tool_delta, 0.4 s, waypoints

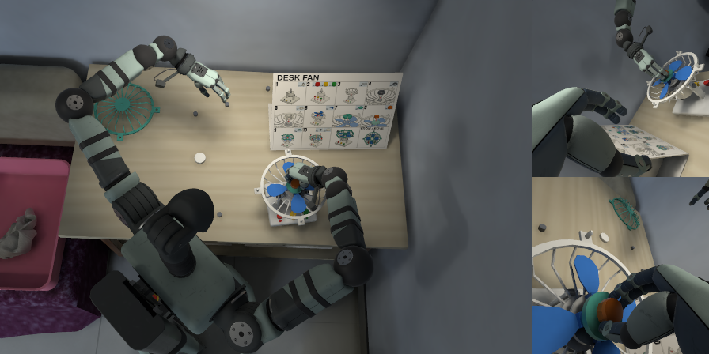R 165 1398 531, -2 100 1, -77 -2 64, 21, tips 10 22 104, 20 56 105, 5 55 105, -8 34 51. L -83 1267 753, 36 92 -15, -84 39 38, 53, tips 12 -6 104, 20 -72 105, 5 -72 105, -8 -34 55. Base. Camera 1580, 5 93 37, 100 -5 0

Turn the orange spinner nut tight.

R501502499499496603485t505520494i499491498m500492497r500500498 L500500500500500500499t500500500i500500500m500500500r500500501 B500500500
